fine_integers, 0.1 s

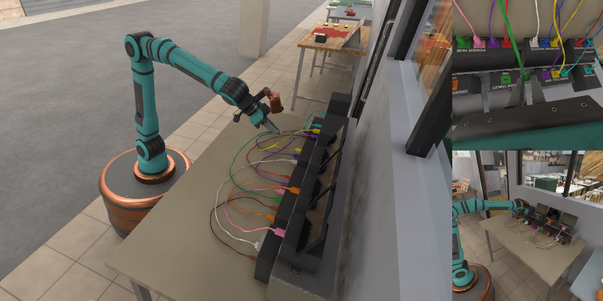R 774 -270 223, 72 10 -68, -13 99 0, 15. Camera 773 -1183 783, -17 79 -60, 98 22 1
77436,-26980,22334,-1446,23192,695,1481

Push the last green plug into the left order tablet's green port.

80316,-30392,22455,745,23222,-362,0
